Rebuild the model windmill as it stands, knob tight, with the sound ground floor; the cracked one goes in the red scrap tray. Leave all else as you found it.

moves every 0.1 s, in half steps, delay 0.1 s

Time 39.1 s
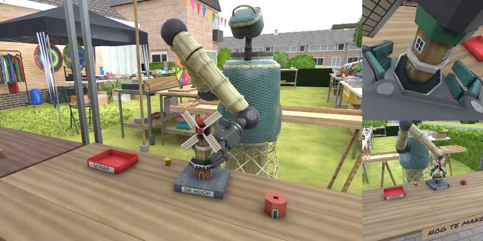C514 R516582442422550462456500590112e492468515

hold
hold
R502500501502500501468
hold
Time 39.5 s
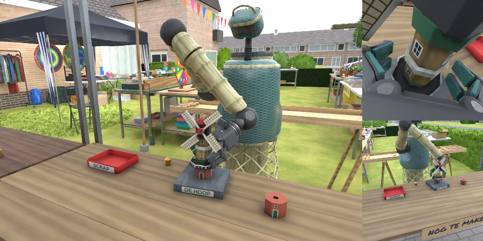C514 R515582442422550462456500590112e491468515

R500500500500500500500
hold
hold
hold
hold
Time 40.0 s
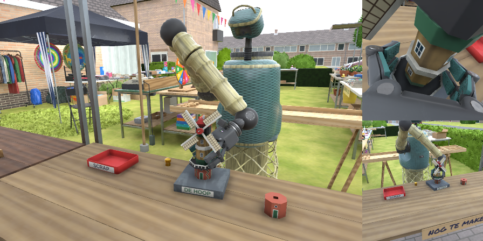C514 R516582442422550462455499590095e492468515

hold
R499488502e491498507
R499474502
R499462502
R499458502
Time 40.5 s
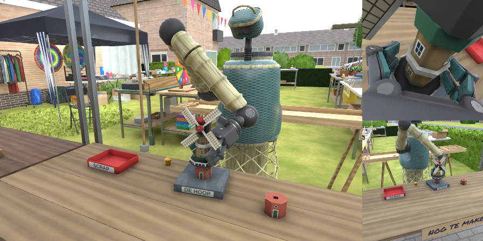C514 R516579442422550462455499590095e491467516

R499448502
R499434502e489466534
R499414502e486460544
R499402502e492452550
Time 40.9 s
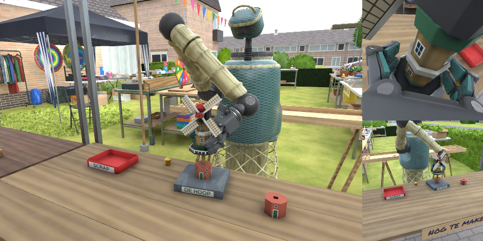C514 R516567442422550462455499590095e490461522

R499394502e494448556
R499394502e494452556
R499398502e495458554
R499404502e497462548
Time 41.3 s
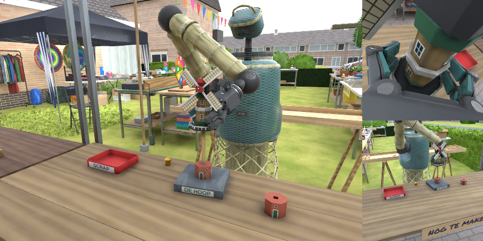C514 R515545441422550462455499590095e488451533

R499426502e500472536
R501452503e500482523
R502476501
hold
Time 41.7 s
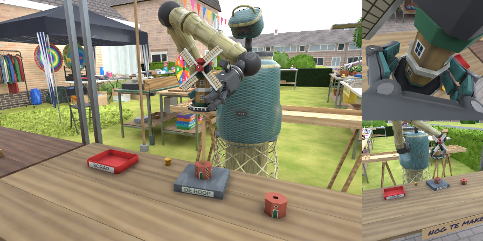C514 R515531442422550462456499590095e488445541

hold
hold
R484494496498496499500
R467490492498494499500
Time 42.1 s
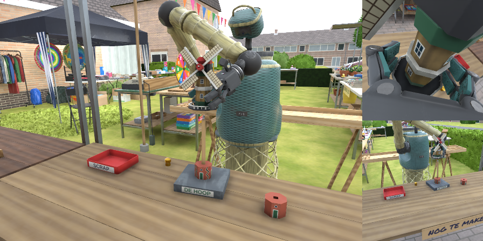C514 R515531442422550462456499590095e488445541

R444492490499490497500
R428500486498488499500e438516535
R419516487500488500500e434524529
R419534487500488500500e438528524
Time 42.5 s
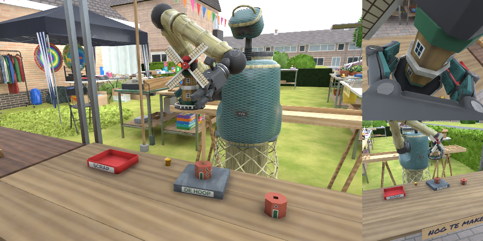C514 R504530439425550456450501586095e479446547

R427546490500490500500e443532515
R433556492500492500500
R435562491499492502500
R440566491499492502500
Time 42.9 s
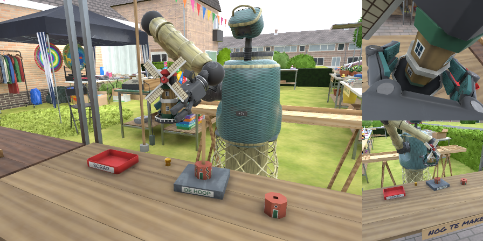C514 R485542437429551450443500582095e466453551

R444568490500494500500e459544496
R446570491498496499500e460548494
R447574489498496499500e463546491
R449572488500494500500
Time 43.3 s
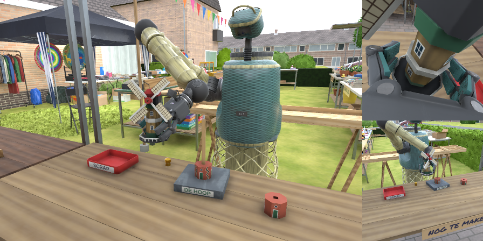C514 R473557434431550447439501580095e458462550

R451570488
R452572486500496500500
R452574485500496500500
R452574485500496500500e473552486
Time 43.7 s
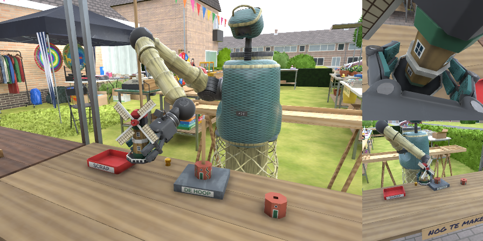C514 R463572432433550446437500578095e452472547

R452574485500496500500e473554486
R455572483500496500500
R463560484500496500500
R470548489499496502500
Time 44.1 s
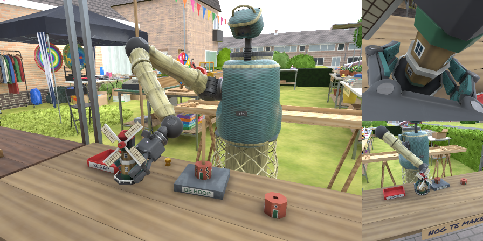C514 R451590428435551444435500576095e447483543

R483534494
R494524498
R501520498
R502520501
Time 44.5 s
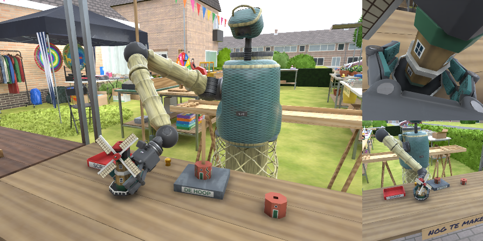C514 R448598426435550443434500575095e445489541

R502520501
R502516501
R502508501
hold
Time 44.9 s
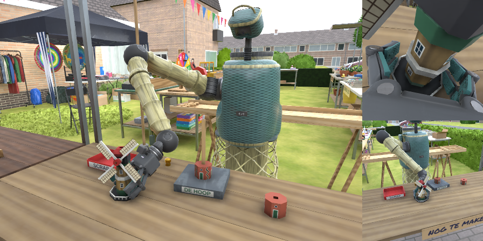C514 R448602426435550443434500575095e445491539

hold
R500502500500500500517
hold
hold
hold
